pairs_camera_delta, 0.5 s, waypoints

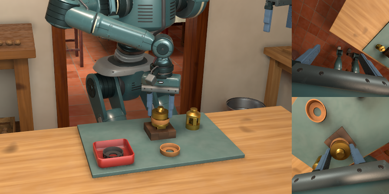R 44 47 1259, -2 93 37, -98 -8 16, 51. L 444 -238 1381, -3 92 38, -80 21 -56, 110. Base. Camera 605, 3 -92 -38

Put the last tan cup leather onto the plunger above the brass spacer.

R: position x=+0 y=-6 z=-3 grip=+19 | L: position x=+0 y=+0 z=+0
